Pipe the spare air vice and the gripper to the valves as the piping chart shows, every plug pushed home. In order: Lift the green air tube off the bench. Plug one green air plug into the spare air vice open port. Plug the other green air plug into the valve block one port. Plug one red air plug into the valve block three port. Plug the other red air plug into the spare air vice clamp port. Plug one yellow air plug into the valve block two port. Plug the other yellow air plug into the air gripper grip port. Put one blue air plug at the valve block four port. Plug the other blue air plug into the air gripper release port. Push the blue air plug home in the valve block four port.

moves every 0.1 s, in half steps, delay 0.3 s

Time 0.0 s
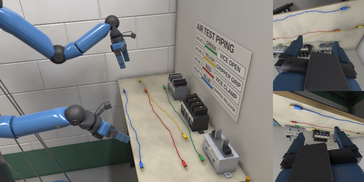C531 R475667435564571529442520579094e358626411 L479634544522597492520503598094e395608528

hold
B501500499
B505499498
R500500500 B511499496
B516499494
B521498492
B525497491
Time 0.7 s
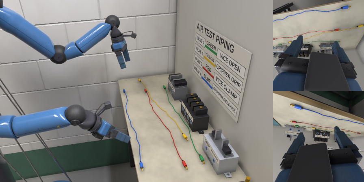C531 R476667435564571529442520579094e359626411 L480634544523597492520503598094e396608528

B529497489
B531496488
B533496487
B535496486
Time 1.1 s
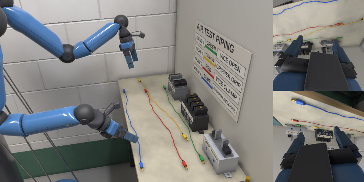C531 R485667435565571527444520580094e366626413 L492634544522597491522503597094e406608530

B535496486
B535496487
B534497487
B532497488
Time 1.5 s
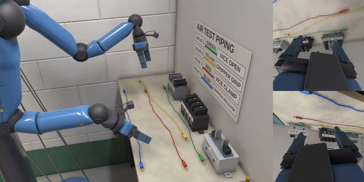C531 R499667433566571524448520583094e379626417 L510634541522597491527503596094e424608531

B529497489
B525497490
B521497491
B517498493
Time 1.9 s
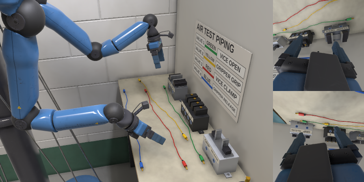C531 R513667432567571522451520585094e392626420 L528634539521597490530504595094e441608532

B513499495
B507499498
hold
hold
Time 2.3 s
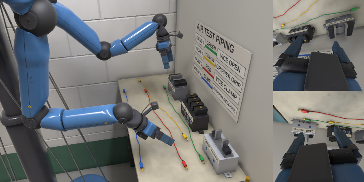C531 R521667430567571520453520586094e400626421 L539634537521597489533503594094e453608533

hold
hold
hold
hold
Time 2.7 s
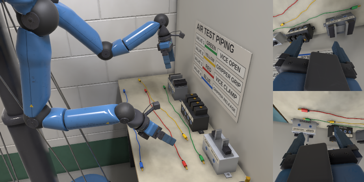C531 R521667430567571520453520586094e402626421 L540634537521597489533503594094e455608533

R510500501493494499496 L504512500504506500495
R520500503485488497487 L505524502511514499485
R534500504475482496500 L507536501518524499500
R546500505466474496477 L512548500524532498473
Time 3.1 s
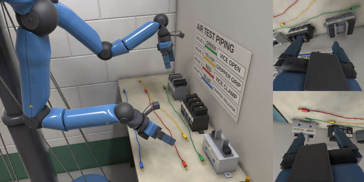C531 R522667430567571520453521586094e402626421 L540634537521597490533503594094e455608533

R554498507460470497500 L513556500529538498500
R558498510457468496490 L512558500531540499462
R556498515457468496500 L509556500530542502500
R553498517455468497490 L505552502530542502478
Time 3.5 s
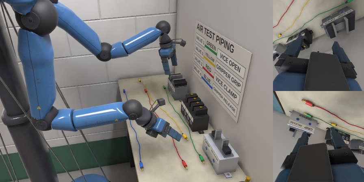C531 R530667431567573515440540570071e410628420 L542644537521598500552489585090e454609530

R548500517456468499500 L504546503530542502500
R545504519457468501489 L503544501530542504490
R541508521456468503500 L502542499529542507500
R537510521455468506491 L501540497529542507493
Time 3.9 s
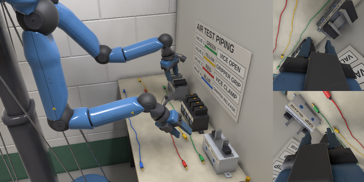C531 R541667434566575507429558540051e423629420 L544655537522597515573474563047e452611526

R532514521455468506500 L503538496529542507500
R526518522456468508500 L503536496527542508500
R519520522457470512500 L499534494527542508500
R514522522457470512500 L499532494528542510500
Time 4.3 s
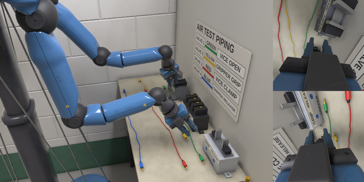C531 R552669439563577496423563495031e435629422 L545666537525592530592468524030e450612523

R509524520458468514500 L500532491528542510500
R506526519458468514500 L500530491526542511500
R503526519459470516500 L498530488527544512500
R501526518459470516500 L500526487527542512500
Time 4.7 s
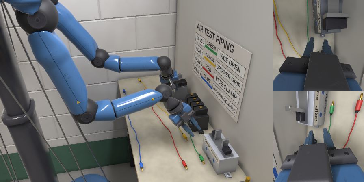C531 R556674443559579485423550461031e445627427 L545673536529587540596472490030e449613520

R498522517460472515500 L498524488525540512500
R497518515465474515500 L498522488521536509500
R496514514473480513500 L497518490517526507500
R498508508481488508500 L498510492512516505500
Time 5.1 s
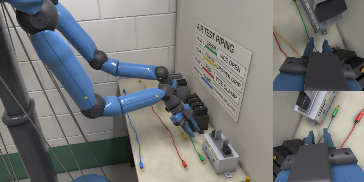C531 R556681448555579471434520428031e451625431 L545680533537580547587489451030e447614517

R497504504491494505500 L500504496506508503500
hold
hold
hold
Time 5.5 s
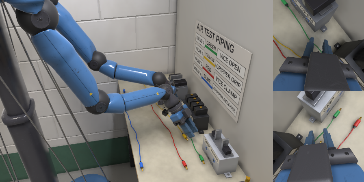C531 R556683450553577463443500418031e455623435 L545684531541577549577500436030e445615516

hold
R500498500
L498498501
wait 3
R502512492500504500497 L497512506499498498497
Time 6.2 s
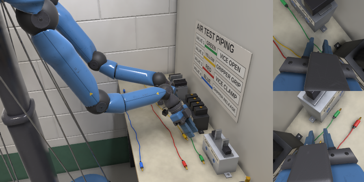C531 R556683450553577464443500418031e455623435 L545683531541577550577501436030e445615516

R506528485501508497494 L496528514499494498500
R507540485501510497500 L495538516500494500500
R506544485500510500500 L496542514500494500500
R502534492 L498534508
R500522496500502500500 L497522504
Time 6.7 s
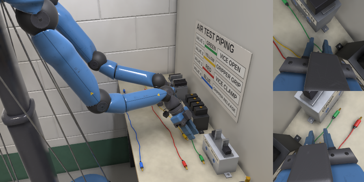C531 R556685449552577462442500419031e457623436 L544685532541576550577500437030e446614516

R499510498 L497510499
L497502499500500500497
hold
R498500501500500500476 L500500500498500501474
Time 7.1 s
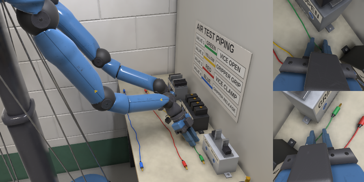C531 R558694446550576459437500422025e461621437 L544694535539576551580500440027e451611516

hold
hold
hold
hold
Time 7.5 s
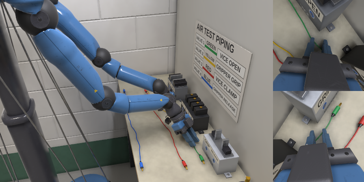C531 R557694446550576459437500422025e461621437 L543694535539577551580500440027e451611516

hold
hold
hold
hold
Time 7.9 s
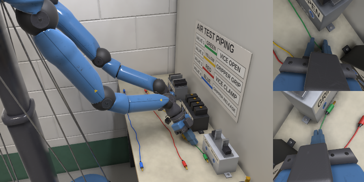C531 R557694446550576459437500422002e461621437 L543694535539577551580500440022e451611516

hold
R500498500 L498498501
R497492499 L490486499
R493484499 L478476498
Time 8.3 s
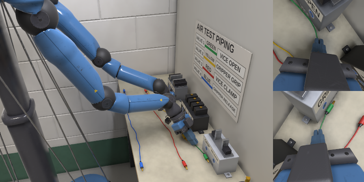C531 R557694446550576459437500422002e461621437 L543694535539577551580500440002e451611516

R480480497 L456476494502500499500
R465478494 L433480491
R454482491 L422488490
R450490491 L419494490
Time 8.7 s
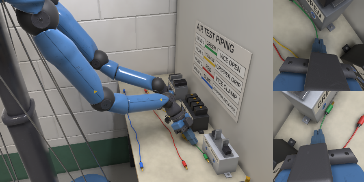C531 R557693446550576460437500422002e459621437 L541692535539577550580500440002e446615516

R450496491 L421498489
R451498493 L423502492
R453500494 L424502491
R458500491 L426502490
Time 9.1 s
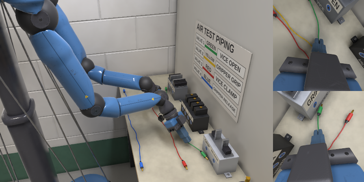C531 R549689445550576460437501422002e449625432 L527689532539577551580499439002e426624518

R467500493 L439502492
R477500496 L457500496
R491500496 L478500501
hold
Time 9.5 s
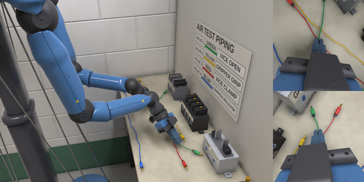C531 R537689443550576460437501422002e439628428 L508689529539577551580499439003e409628521

hold
R503502496
hold
hold
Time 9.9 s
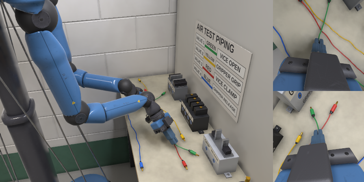C531 R534689443550577460437501422002e437628427 L502689528539577551580499439003e404629522

hold
hold
L499502503
hold
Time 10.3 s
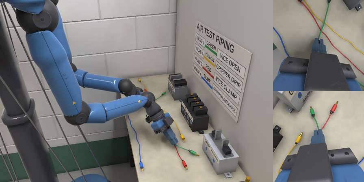C531 R534689443550577460437501422002e437628427 L502689529539577551580499439003e404629522

hold
hold
hold
hold
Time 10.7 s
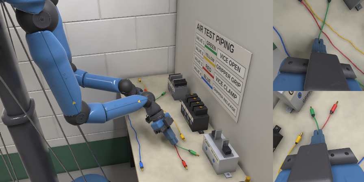C531 R534689443550577460437501422002e437628427 L502689528539577551580499439003e404629522

hold
hold
hold
hold
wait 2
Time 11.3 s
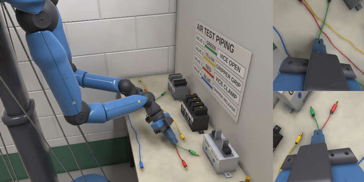C531 R534689443550577460437501422002e437628427 L502689528539577551580499439002e404629522

hold
hold
R500500500500500500500 L500500500500500500500
hold
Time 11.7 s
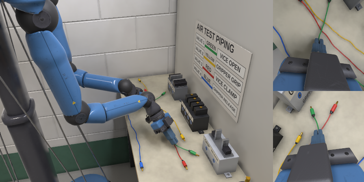C531 R534689443550577460437501422002e437628427 L502689528539577551580499439002e404629522

hold
hold
R502498499500500500529 L501500502500500500528
hold
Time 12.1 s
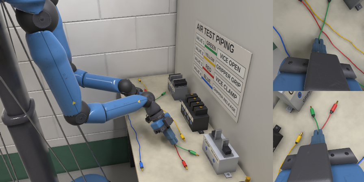C531 R534689443550577460437501422001e436628427 L502689528539577550580499439002e404629522

R499500498
hold
R500500500
hold
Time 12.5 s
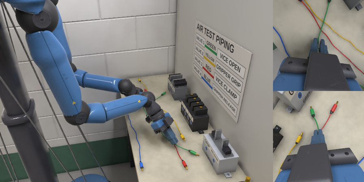C531 R534689443550577460437501422007e437628427 L502689528539577550580499439017e404629522

hold
R500496500 L502490504
R501490497498500501500 L505478509503498501500
R506484494497502499500 L518474524
R514478492497504499500 L536474544504498498500
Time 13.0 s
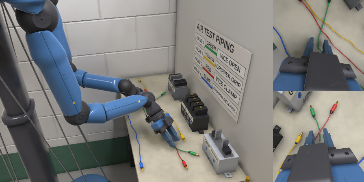C531 R534689443550577460437501422030e437628427 L502689529539577551580499439030e404629522

R524478489496508497500 L548480563505496497500
R536482487495510496500 L556490574505494497500
R543488483495512496500 L561496578505494497500
R544492480497514495500 L561498578507496496500
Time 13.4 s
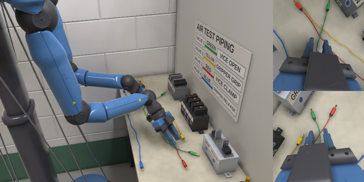C531 R535686442550576458436500423030e438628427 L506684534539576552580500440030e407629522

R539496483498512496500 L558498573506496494500
R531498485496508497500 L553498567504496495500
R523498488496506497500 L541498555504496498500
R517498493499506498500 L527498537504498498500
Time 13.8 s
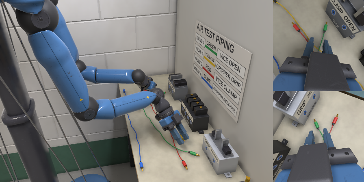C531 R544683438548573451429500430030e446627430 L520683552538572557583501444030e418627523

R510498497499504498500 L515500519
L504500507
hold
hold
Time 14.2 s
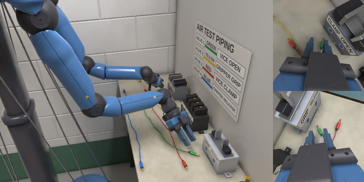C531 R550683436546571447425500434030e452625433 L529682564538570560584501446030e429624525

hold
hold
L502500499
hold
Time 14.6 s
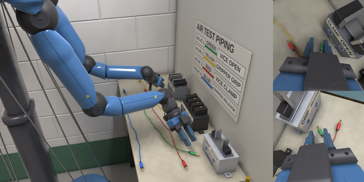C531 R550682436546571447425500434030e452624433 L529682565538570561584501446030e429623526

hold
R501500497500498500500 L501500497
R502500495500488500500 L507502492499506498500
R502502492500476500500 L515506485499514498500
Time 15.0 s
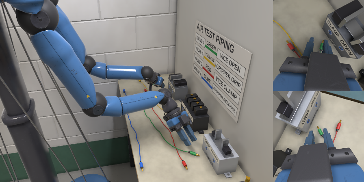C531 R550683436546571447425500434030e452624433 L530682565538570561584501446030e429623526

R505508488502462499500 L516520484500516500500
R506514485502456499500 L515534485498514501500
R505532488500470500500 L509536491498510501500
R502548495500486500500 L503536496500504500500
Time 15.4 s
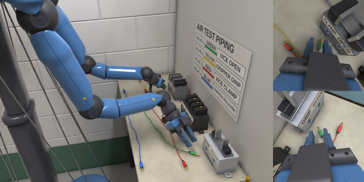C531 R551683435551571451431500427030e449626431 L532683563542570558581500442030e429623525

R500542500500494500500 L500530500
R501528502500498500470 L501518502500500500470
R501512502 L501508502
hold
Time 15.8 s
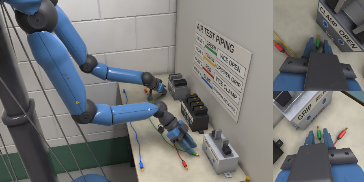C531 R552690432561571465450500414030e444627427 L534691561546570555577500436030e432622526

L497498499
R499500498
hold
hold
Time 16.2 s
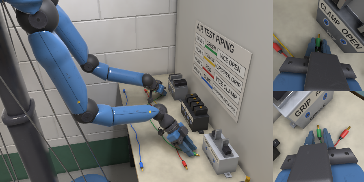C531 R552694433561571465450500413030e444627427 L534694561546570555577500436022e433622526

hold
hold
hold
R498484508500498500500 L501490497
R496468523500492500500 L501478497499504498500
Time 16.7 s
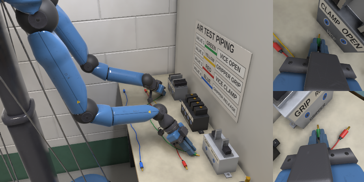C531 R552694432561571465450500413013e444627427 L534694561546570555577500436012e433622526

R492458552500486500500 L498466496500510500500
R485458581500480500500 L496458493500518500500
R480468600498474501500 L497460486500528500500
R478482610500472500500 L494472481500534500500
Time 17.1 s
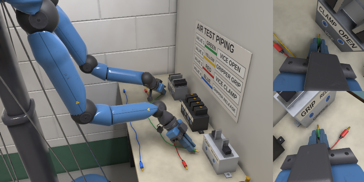C531 R552690435562571467453500412013e443627427 L534691561547570554576500435012e431623526

R478490614502472499500 L495484478500538500500
R478496614500472500500 L494494476500538500500
R478500614500474500500 L494500476499538498500
R476502615501474502500 L494502476499540498500
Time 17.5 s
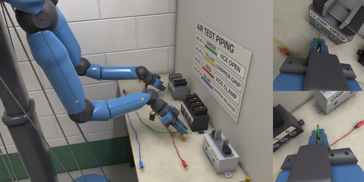C531 R546683459567571480472500404013e440628429 L533683557558570542559500419012e422626526

R476502615501472502500 L497504479500538500500
R479502612500472500500 L505506484501534502500
R495506596502472499500 L519508492502526499500
R514512576503472501500 L530512500502516499500
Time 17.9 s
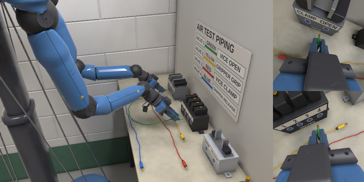C531 R541683485570571494492499400013e442627434 L531683552568570523532499405012e414628527

R526514543501482502500 L528510501500508500500
R528508514501492502500 L519502501
R519502501 L509500500
L502498499
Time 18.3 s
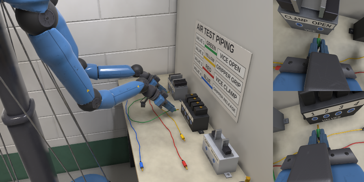C531 R541684503570571507511500401013e446624442 L535685550571570512516500401012e417627528

hold
hold
hold
hold
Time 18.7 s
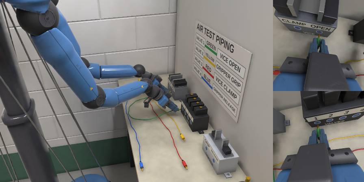C531 R545686505569572510514500401013e450623444 L538685550571570511515500401012e420626529

R506500499500498500500 L504502503
R509498500499496498500 L508502502
R510498501 L511500503
R512500500 L511498503
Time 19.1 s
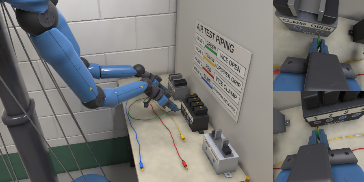C531 R545686505569572510515500401013e450623444 L538686551571570511515500401012e420626529

R514500501 L513498502
R515498503 L514500501
R520498503 L518500504
R524498503 L523500504
